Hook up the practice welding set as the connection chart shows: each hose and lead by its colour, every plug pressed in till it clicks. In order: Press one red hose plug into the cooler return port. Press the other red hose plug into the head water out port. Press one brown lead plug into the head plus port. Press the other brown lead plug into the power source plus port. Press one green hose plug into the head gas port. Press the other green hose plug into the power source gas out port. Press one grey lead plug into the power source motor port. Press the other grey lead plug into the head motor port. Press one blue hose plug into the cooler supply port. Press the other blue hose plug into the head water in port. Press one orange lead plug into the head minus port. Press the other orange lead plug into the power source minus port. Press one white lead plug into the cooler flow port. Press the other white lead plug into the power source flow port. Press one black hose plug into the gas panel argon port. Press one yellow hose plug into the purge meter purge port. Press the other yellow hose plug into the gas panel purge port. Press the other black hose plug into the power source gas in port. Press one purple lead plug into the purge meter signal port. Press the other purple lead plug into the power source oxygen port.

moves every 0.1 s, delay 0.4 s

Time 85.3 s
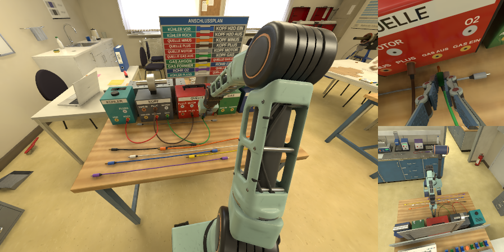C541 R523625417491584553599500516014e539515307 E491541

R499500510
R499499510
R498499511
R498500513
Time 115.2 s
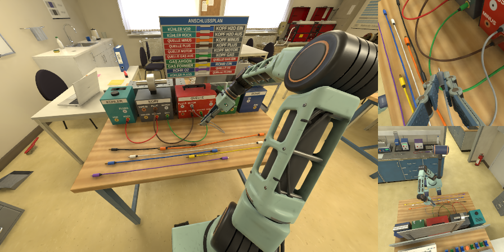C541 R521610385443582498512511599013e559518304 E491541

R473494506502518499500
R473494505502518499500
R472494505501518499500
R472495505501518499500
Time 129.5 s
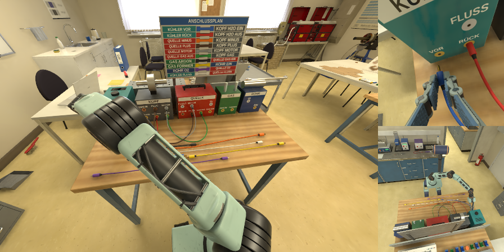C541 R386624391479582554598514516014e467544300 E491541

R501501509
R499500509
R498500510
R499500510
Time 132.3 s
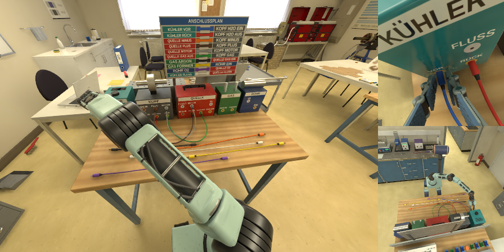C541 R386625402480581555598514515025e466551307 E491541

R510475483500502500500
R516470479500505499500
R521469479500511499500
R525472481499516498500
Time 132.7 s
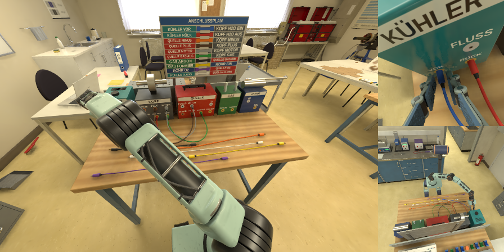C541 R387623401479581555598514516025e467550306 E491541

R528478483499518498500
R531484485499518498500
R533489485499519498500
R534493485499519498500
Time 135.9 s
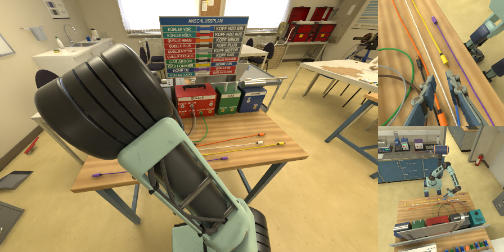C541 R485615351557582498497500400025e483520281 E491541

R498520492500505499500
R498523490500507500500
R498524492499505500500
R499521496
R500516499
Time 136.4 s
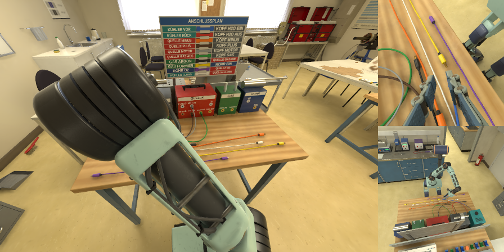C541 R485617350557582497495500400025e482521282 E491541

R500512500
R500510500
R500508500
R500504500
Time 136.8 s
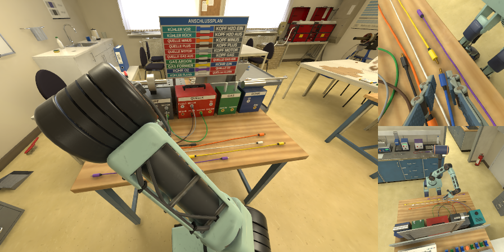C541 R484628346558581492488499401025e477525284 E491541

hold
hold
R500500500500500500475
hold
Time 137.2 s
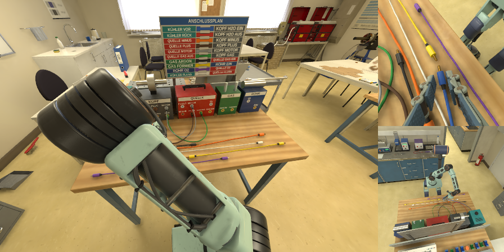C541 R484632346557581492488499401025e475527285 E491541

hold
hold
hold
hold
R500498500
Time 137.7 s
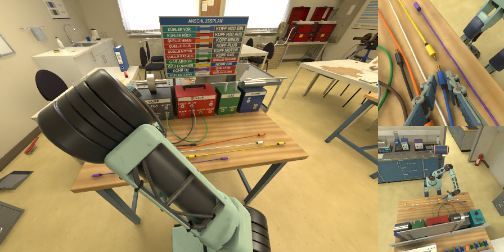C541 R484632346557582492488499401023e475527285 E491541

R500491500
R499482501501499500500
R495472504501495500500
R490468508500491500500
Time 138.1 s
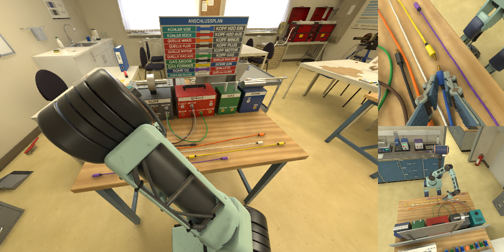C541 R484632346557582492488499401014e475527285 E491541

R486473511500486500500
R485482513500483499500
R482489515500482499500
R480493516500481500500
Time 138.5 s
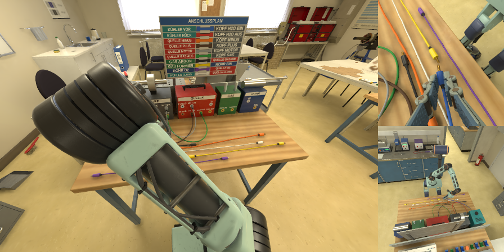C541 R484627347557582494489500401014e478524282 E491541

R481494516500481500500
R481493516500481500500
R481492516501482500500
R481492516501482501500
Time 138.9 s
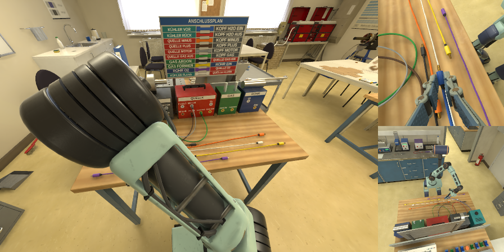C541 R477616352557582508514500401014e481522280 E491541

R481491515500481501500
R481491516500481500500
R481491516500482500500
R481491515500482501500
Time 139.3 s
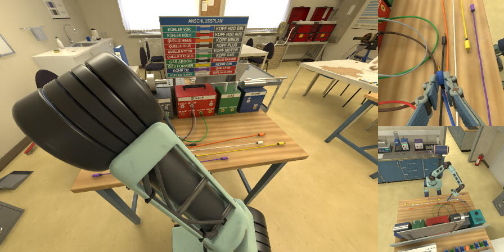C541 R468613359553581524541500409014e481521279 E491541

R482491515501481501500
R482492515501481500500
R481493515500482500500
R480492516500482500500
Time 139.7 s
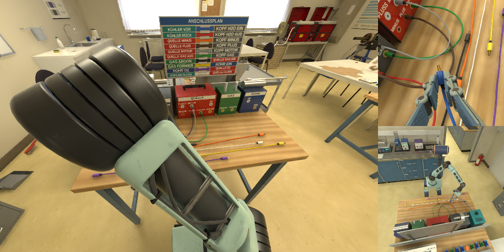C541 R461610365546582535562499422014e483520278 E491541

R480493516500481501500
R480495515500481501500
R480496515500482501500
R480497516501481500500
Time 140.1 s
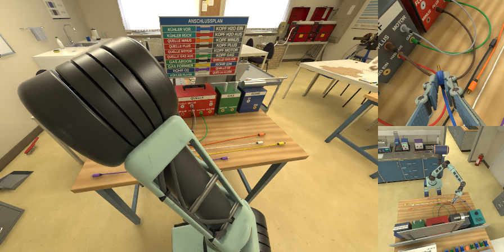C541 R451606372532582548583499445014e486518279 E491541

R480500516501481500500
R481504516500481501500
R484510514500482501500
R488517511500482501500
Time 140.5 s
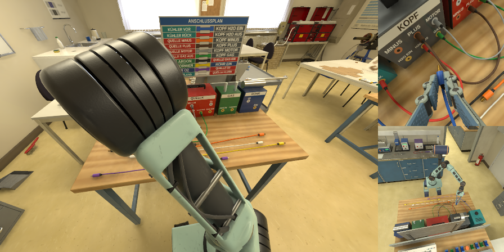C541 R443604379518582554595500469014e488517281 E491541

R492530509500484500500
R496539510500487500500
R496538516500492501500
R497530523
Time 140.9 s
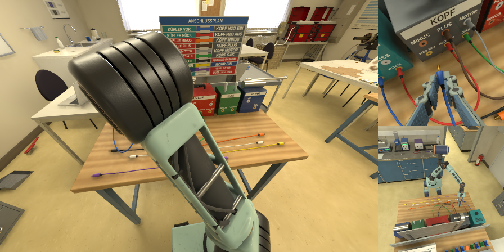C541 R435605385504582557600500494014e489517285 E491541

R497517523
R498506519
R499500510
hold
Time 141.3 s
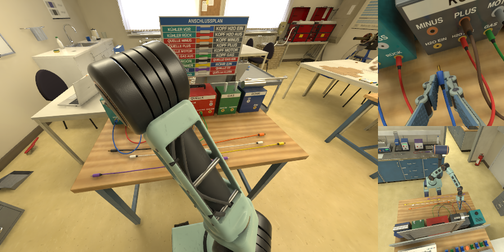C541 R432620391491582556599500516014e488521291 E491541

R500500500
hold
hold
hold
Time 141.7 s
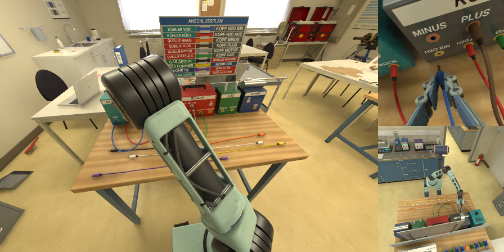C541 R431625399490582556599500516014e485525298 E491541

hold
R502500503
R503500506501500499500
R503501508
R502500508
R501500509
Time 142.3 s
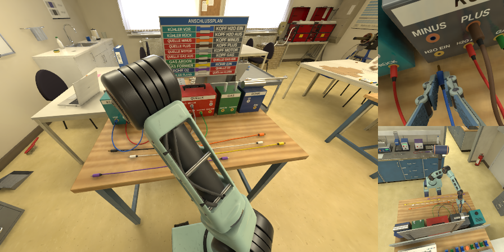C541 R431625399490582556599500516014e485525298 E491541

R500500510
R499500510
R498500510
R498500510
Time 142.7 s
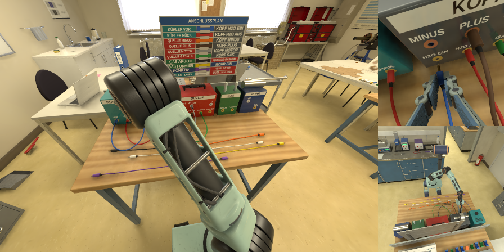C541 R432625402491582557599499516014e485526299 E491541

R499500510
R498499511
R498499514
R498499514
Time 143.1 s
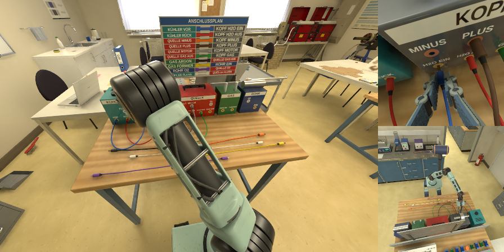C541 R431625407491582557599499516014e484528303 E491541

R498499516502499501500
hold
R498499511
R498499509
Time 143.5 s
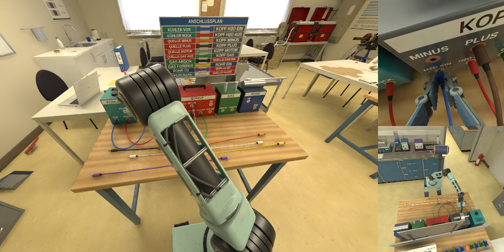C541 R431625410492583555599499516014e484530306 E491541

R499499506
R499499503
R500499499
hold
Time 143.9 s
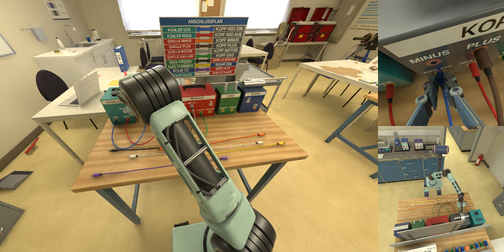C541 R431625411492583555599499517014e484531308 E491541

hold
R500499499500500500514
hold
hold
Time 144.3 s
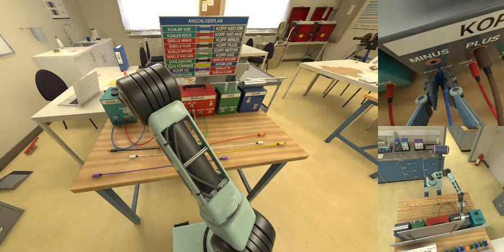C541 R431625410491582556599500517014e484530306 E491541

hold
R500499499
R501493495
R502484489
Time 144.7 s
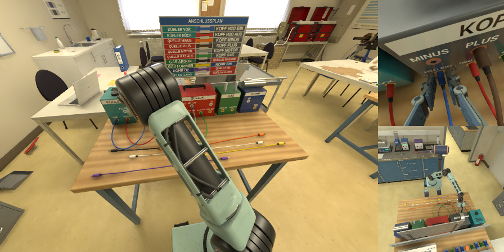C541 R431625410490582556599500517028e484530306 E491541

R503473481
R504466476
R506464472500496500500
R508467472500491500500
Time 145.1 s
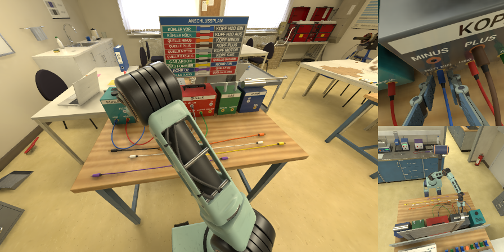C541 R431624409491582556599500517028e485529304 E491541

R510475475500487500500
R511486479500483499500
R514495482499481499500
R516498482499481499500
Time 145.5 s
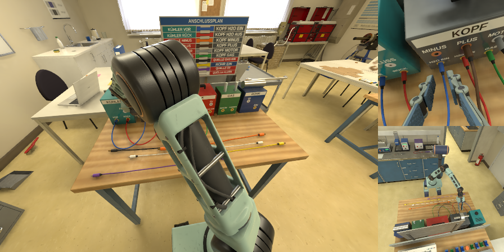C541 R433609398488582556598500521028e492520295 E491541

R516500482500481500500
R516503482499482500500
R516505483499482499500
R516507484499481499500
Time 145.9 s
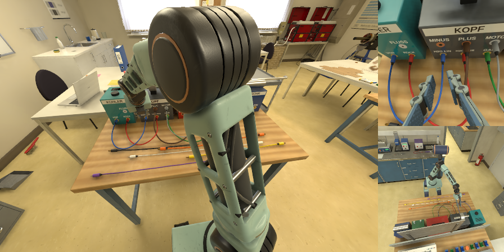C541 R439603389474582552589500545028e506511289 E491541

R516508484499481500500
R516509484499481500500
R515509483500480499500
R515509483500480499500
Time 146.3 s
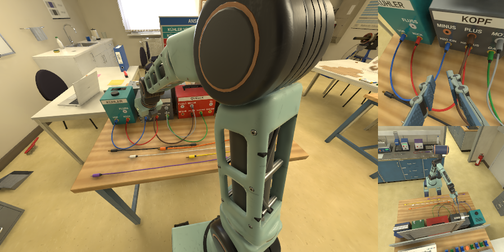C541 R446604381462582543574499568028e518508287 E491541

R516508483500481500500
R516507483499481500500
R516505482500480500500
R517504482500480499500
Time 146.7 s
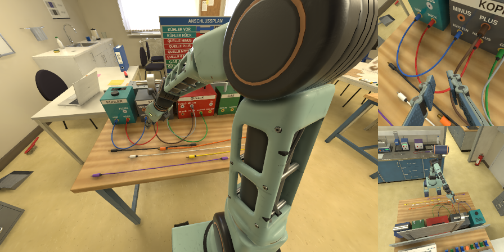C541 R453608374451582530552500586028e526507287 E491541

R518503482499481499500
R516505483499482499500
R515511485500482500500
R512516487500484500500
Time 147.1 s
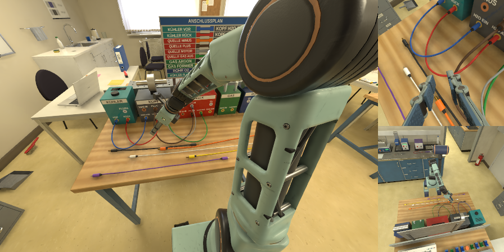C541 R460610366445582515525500597028e530507287 E491541

R507518492499490499500
R503517496499495499500
R501511499
hold
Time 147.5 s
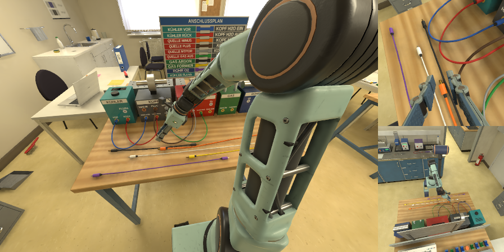C541 R467613359443582500499499600028e533507289 E491541

hold
R500500500
R500501500501500500495
R500503499503500500500
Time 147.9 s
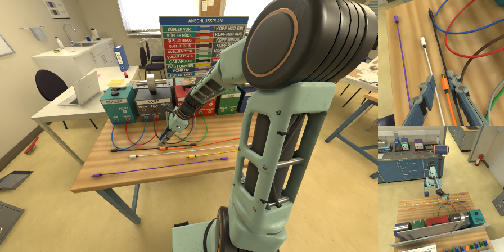C541 R468619358443582495491500600028e534509295 E491541

R501506499505500501500
R502509499508500501500
R502510499510500501500
R502513499509500500500
R502517499505500500500
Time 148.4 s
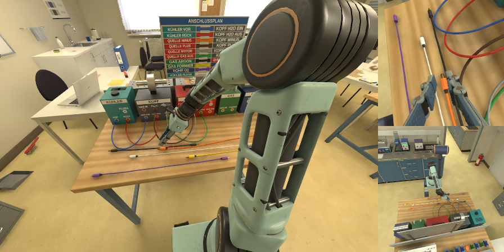C541 R468620358443582497492498600023e534509294 E491541

R501517500502500500500
R500513500
R500510499
R500508500
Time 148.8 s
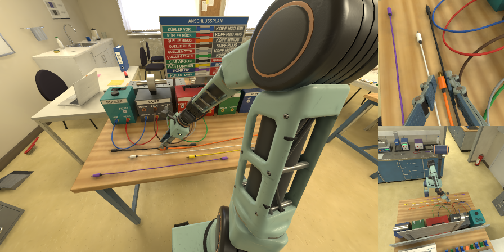C541 R469624357442581507492486599023e535508292 E491541

R500505500
hold
hold
hold
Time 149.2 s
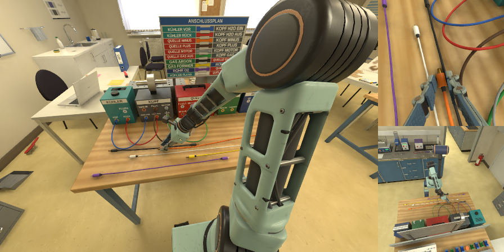C541 R469630357442581508492484598023e536510296 E491541

R500500500500500500477
hold
hold
hold
hold
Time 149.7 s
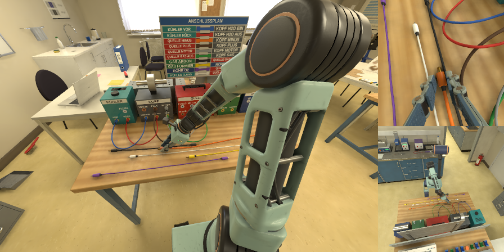C541 R469632357442581508492484598023e536510297 E491541

hold
R500495500
R499486500
R495475499500501500500
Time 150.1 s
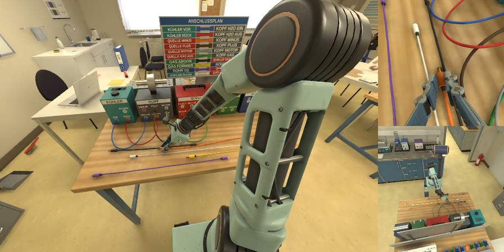C541 R469632357442581508492484598017e536510297 E491541

R487466497500504500500
R476467495499508500500
R465477493498513500500
R458487492498517501500
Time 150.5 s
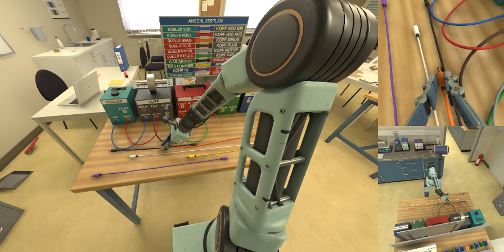C541 R469629357442581508492484598017e536509295 E491541

R457493491499519501500
R460496491499518501500
R462497492498516501500
R464496493498515501500
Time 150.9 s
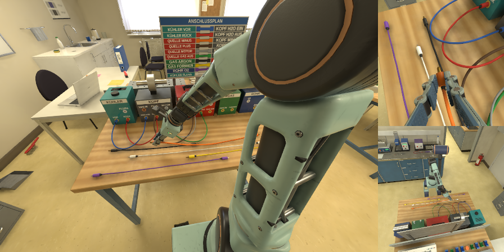C541 R459617355444582514503486599017e530506283 E491541

R466497493498515501500
R468497494498514502500
R469498494498514502500
R468498494499515501500
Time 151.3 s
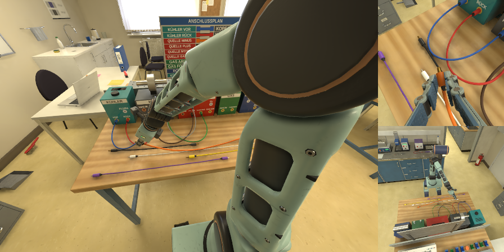C541 R442614351449582526529488595017e526505279 E491541

R467497495499515501500
R469494503499516502500
R474491517499517502500
R488490528498518502500
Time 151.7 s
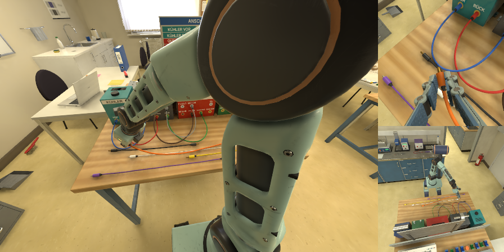C541 R428614348454582534548491587017e518506280 E491541

R506490536498519502500
R519490538499519502500
R523491538499519502500
R523493539499519502500e491505504
